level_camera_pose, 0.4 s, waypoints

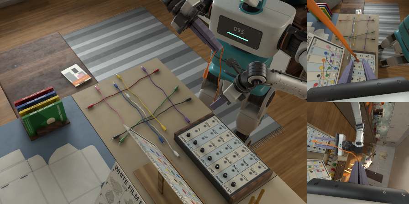R 203 696 855, 67 45 -59, 34 -89 -30, 2. L 250 999 888, -34 90 29, 66 0 75, 34. Base. Camera 1325, 0 75 67, 100 0 0
R551674464567545441534411470002 L563750472466590529566500575034 B500500500

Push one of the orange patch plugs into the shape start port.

R551674464567545441534411470000 L561751473466590529566500575034
